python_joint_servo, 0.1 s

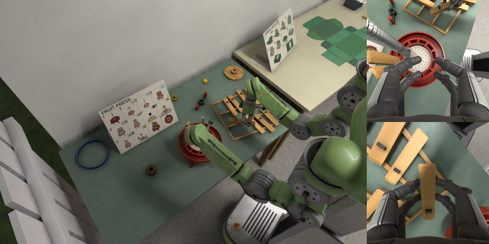R joints 9 -4 25 81 131 144 2, 430 -221 41, -14 14 -98, -40 90 19, 25, tips 18 -20 146, 18 20 147, -18 21 146, -18 -20 146. L joints 1 -19 68 58 74 -126 55, 500 80 169, 8 -49 -87, -100 -8 -5, 26, tips 18 21 146, 18 -21 147, -18 -21 146, -18 21 147. Torso joints 785. Base. Camera 201 627 1220, 36 -43 -83, -77 -63 0
right.servo_j([0.157, -0.075, 0.441, 1.415, 2.279, 2.510, 0.033])
right.gripper.move(0.025)
right.move_thumb(0.018, -0.020, 0.146)
right.move_index(0.018, 0.020, 0.147)
right.move_middle(-0.018, 0.021, 0.146)
right.move_ring(-0.018, -0.020, 0.146)
left.servo_j([0.011, -0.331, 1.189, 1.019, 1.298, -2.198, 0.962])
left.gripper.move(0.026)
left.move_thumb(0.018, 0.021, 0.146)
left.move_index(0.018, -0.021, 0.147)
left.move_middle(-0.018, -0.021, 0.146)
left.move_ring(-0.018, 0.021, 0.147)
torso.move(0.785)
base.move(0.000, 0.000, 0.000)

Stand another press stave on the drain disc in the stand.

right.servo_j([0.183, 0.041, 0.506, 1.178, 2.298, 2.567, -0.480])
right.gripper.move(0.010)
right.move_thumb(0.018, -0.007, 0.141)
right.move_index(0.018, -0.001, 0.138)
right.move_middle(-0.018, 0.002, 0.138)
right.move_ring(-0.018, 0.000, 0.139)
left.servo_j([-0.045, -0.427, 1.026, 1.246, 1.294, -1.933, 0.534])
left.move_thumb(0.018, 0.022, 0.146)
torso.move(0.787)
